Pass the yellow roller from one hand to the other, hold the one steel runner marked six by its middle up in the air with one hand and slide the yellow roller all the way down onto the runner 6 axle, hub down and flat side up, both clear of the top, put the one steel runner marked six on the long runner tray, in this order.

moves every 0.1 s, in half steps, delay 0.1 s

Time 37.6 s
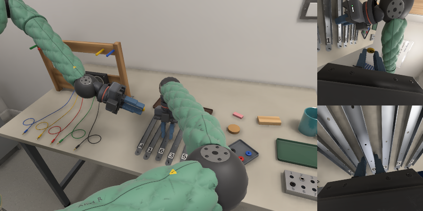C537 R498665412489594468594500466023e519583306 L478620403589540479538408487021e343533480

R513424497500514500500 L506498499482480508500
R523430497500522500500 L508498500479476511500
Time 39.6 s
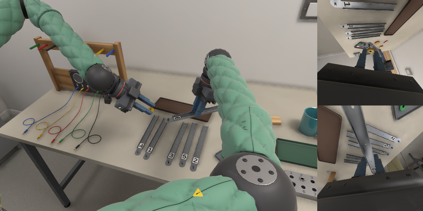C537 R527635412467594492524500403023e526572291 L486622405570571506531463588021e360536480

L507498497474474512500
L507500496474474512500
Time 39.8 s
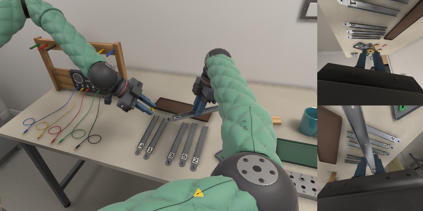C537 R527635412467594492524500403023e527572290 L487622405566575505524473593021e362535479

L505500495476474513500
L507500497477476511500
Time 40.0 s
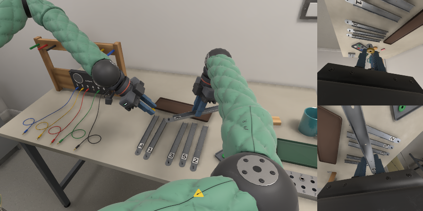C537 R527635412467594492524500403023e527572290 L488623405562578504516482597021e364535479

L511502496479478509500
L517508496484482508500
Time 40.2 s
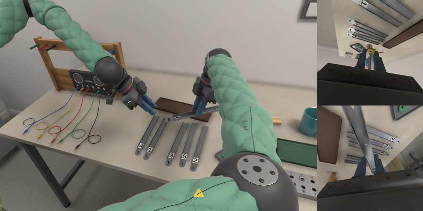C537 R527635412467594492524500403023e527572290 L488623405558581503507491599021e365535479

R499496498 L530514497490490506500
L536520496495496503500
